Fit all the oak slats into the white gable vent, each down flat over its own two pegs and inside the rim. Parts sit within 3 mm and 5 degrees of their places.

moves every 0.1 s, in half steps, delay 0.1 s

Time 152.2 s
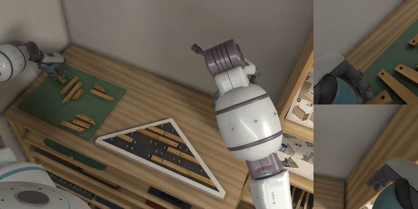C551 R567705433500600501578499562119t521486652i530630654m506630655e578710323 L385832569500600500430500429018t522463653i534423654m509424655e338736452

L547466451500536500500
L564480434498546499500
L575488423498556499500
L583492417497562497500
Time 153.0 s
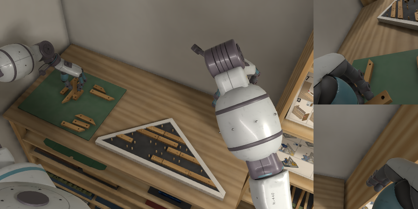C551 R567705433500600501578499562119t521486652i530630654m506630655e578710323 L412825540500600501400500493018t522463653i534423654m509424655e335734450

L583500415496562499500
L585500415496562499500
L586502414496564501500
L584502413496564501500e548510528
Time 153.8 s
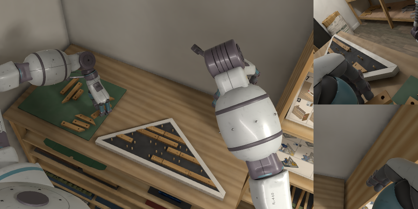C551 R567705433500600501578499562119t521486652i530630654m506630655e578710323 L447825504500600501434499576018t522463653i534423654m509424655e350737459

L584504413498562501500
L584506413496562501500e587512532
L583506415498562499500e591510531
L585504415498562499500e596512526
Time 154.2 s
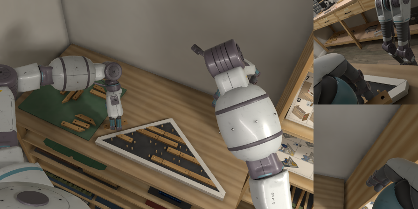C551 R567705433500600501578499562119t521486652i530630654m506630655e578710323 L465826485500600500475500597018t522463653i534423654m509424655e366741465

L582506413498562501500e601516524
L580502418498558499500e601512519
L570504426500552500500e594512513
L558502441500544500500e581508508
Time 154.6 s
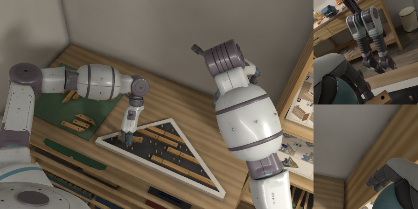C551 R567706433500600501578500562119t521486652i530630654m506630655e578710323 L484827466500600500524500597018t522463653i534423654m509424655e391744471

L546498454500534500500
L530502467498522501500
L518502478498514499500
L511500491500508500500
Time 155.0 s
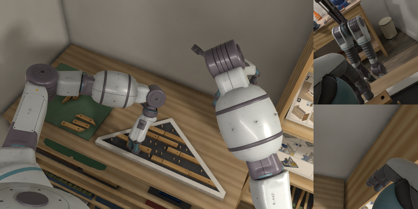C551 R567705433500600501578499562119t521486652i530630654m506630655e578710323 L491827459500600500541500591018t522463653i534423654m509424655e400745472

L505500495
hold
hold
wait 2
L499508504501504498500
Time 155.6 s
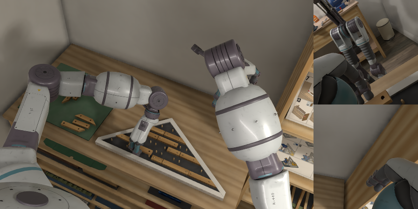C551 R567705433500600501578499562119t521486652i530630654m506630655e578710323 L492827458500600500543500590018t522463653i534423654m509424655e402745472

L498518506501508496500
L499524504
L500524500501502498500
L500520500
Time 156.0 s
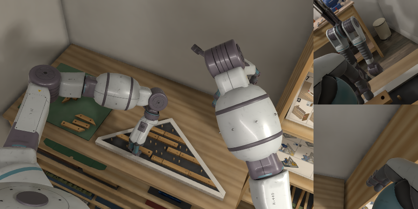C551 R567705433500600501578499562119t521486652i530630654m506630655e578710323 L492831459501600500546499589018t522463653i534423654m509424655e403747472

L500514500
L500508500
L500508500
L500508500
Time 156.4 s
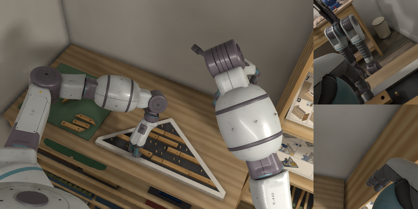C551 R567705433500600501578499562119t521486652i530630654m506630655e578710322 L492834459502600501546499589018t522463653i534423655m509424655e403748472

L500508500
L500506500
L500506500
hold
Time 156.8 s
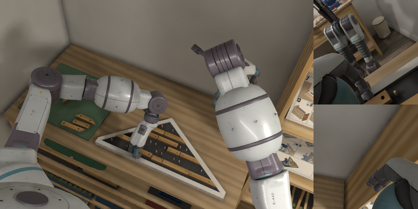C551 R567705433500600501578499562119t521486652i530630654m506630655e578710323 L492835459502600501546499589018t522463654i534423655m509424655e403749471

hold
hold
Lt501497500i500501500m500502500
L500498500t499500500i500501500m500501500
L500496500t500501500i500499500m500499500
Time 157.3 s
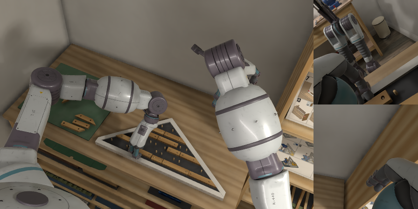C551 R567705433500600501578499562119t521486652i530630654m506630655e578710323 L492836459502600501546499589019t522463654i534423655m509424655e403749471

L500496500
L500492500t500501500i500498500m500498500e501490502
L500484500i500498500
L500474500t500502500i500497500m500496500
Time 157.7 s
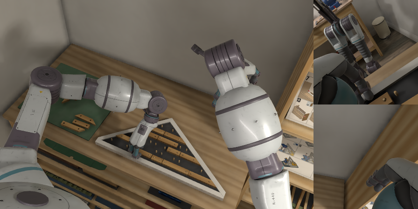C551 R567705433500600501578499562119t521486652i530630654m506630655e578710323 L492834459502600501546499589022t522465654i534421655m509422655e403747472

L498468501t500501500
L486470506t500500499m500498499
L467476514
L441484525499498502500
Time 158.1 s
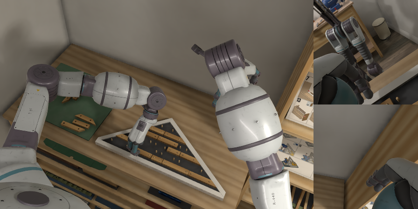C551 R567705433500600501578499562119t521486652i530630654m506630655e578710323 L489827460502600501546498589025t522465653i534419655m509419654e399745472

L417488537e427484495
L396492546500498500500e409480490
L384494551500496500500e400482485
L378498552e399486481
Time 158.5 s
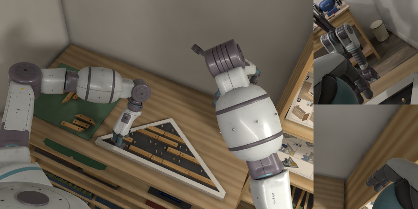C551 R567705433500600501578499563119t521486652i530630654m506630655e578710323 L472826468502600501545498589025t522465653i534419655m509419654e386742471

L378498552499498502500e405488476
L382498553499496502500e414486474
L382504553
L378516552499498504500
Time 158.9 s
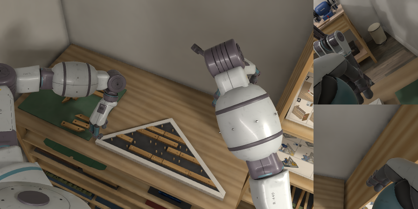C551 R567705433500600501578499562119t521486652i530630654m506630655e579711323 L442826480501600500542499591025t522465653i534419655m509419654e360739464

L382518553499496502500
L394518548
L408516541501498502500
L431512531
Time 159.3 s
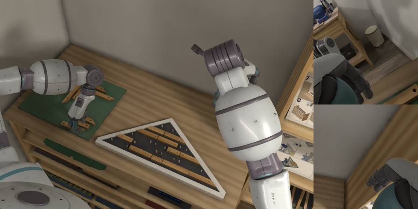C551 R567705433500600501578499562119t521486652i530630654m506630655e579710323 L421829489501600500541500591025t522465653i534419655m509419654e350738459

L451506522
L469502514
L481500509
L490500506
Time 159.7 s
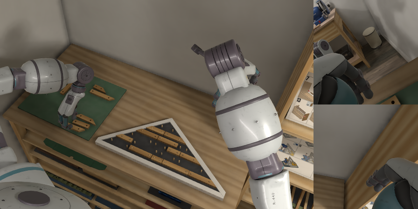C551 R567705433500600501578499562119t521486652i530630654m506630655e579710323 L411831493500600500540500591025t522465653i534419655m509419654e344737456

L495502503499498502500
hold
L500500500500500500500
hold
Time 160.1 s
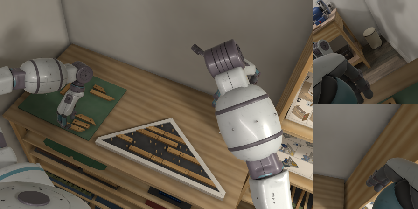C551 R567705433500600501578499562119t521486652i530630654m506630655e579710323 L410831494500600500540500592025t522465653i534419655m509419654e344737455

hold
L491504502
L482508505
L477514508
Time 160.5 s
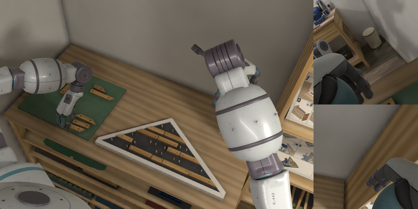C551 R567705433500600501578499562119t521486652i530630654m506630655e579710323 L409831494500600500540500592025t522465653i534419655m509419654e344737455

L479520509502502501500
L486528506
L493530502500500500500
L500526500
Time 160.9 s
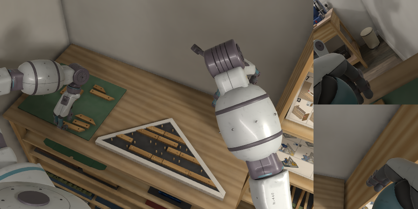C551 R567705433500600501578499562119t521486652i530630654m506630655e579710323 L405837496500600500540500591025t522465653i534419655m509419654e343737455

L502520501
L500514500
L498508499
hold
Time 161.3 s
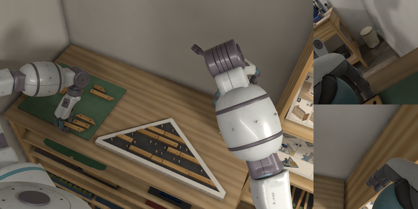C551 R567705433500600501578499562119t521486652i530630654m506630655e579710323 L406840496500600500540500591025t522465653i534419655m509419654e345738456

hold
L500502500
hold
Lt500499500i500502500m500501500
Lt500496500i500505500m500504500
Li500505500m500504500
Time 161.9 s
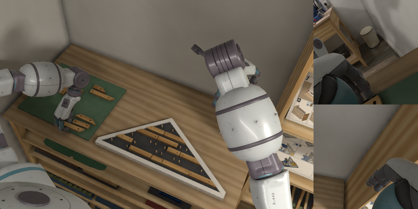C551 R567705433500600501578499562119t521486652i530630654m506630655e579710323 L405840496500600500540500592024t522465653i534420655m509420654e344738456

Li500506500m500505500
Lt500501500i500501500m500505500
Lt500498500i499501500m499500500
Lt500496499i499501499m500499499
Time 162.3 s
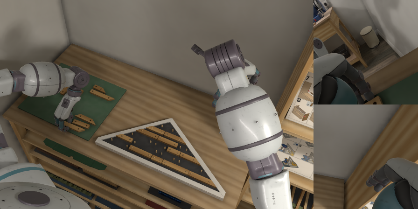C551 R567705433500600501578499562119t521486652i530630654m506630655e579710323 L405840496500600500540500592019t522464653i534424655m509425655e344738456

Lt500495499i499503499m500500499
Li500503499
Lm500502500
L500500500
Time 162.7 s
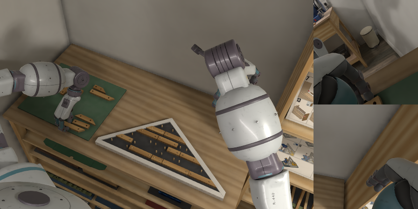C551 R567705433500600501578499562119t521486652i530630654m506630655e579710323 L405840496500600501540500592019t522463653i534424655m509423654e344738456

L500496500
L500488500
L500478500
L502468499500498500500
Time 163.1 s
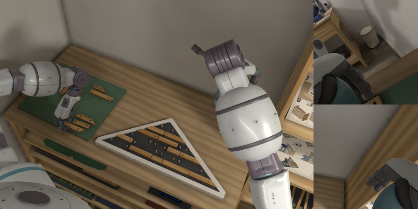C551 R567705433500600501578499562119t521486652i530630654m506630655e579710323 L405839496500600500540500592019t521463653i534424655m509423655e344738455

L507460496500492500500
L514454495500484500500
L523462492500470500500
L532474488500458500500
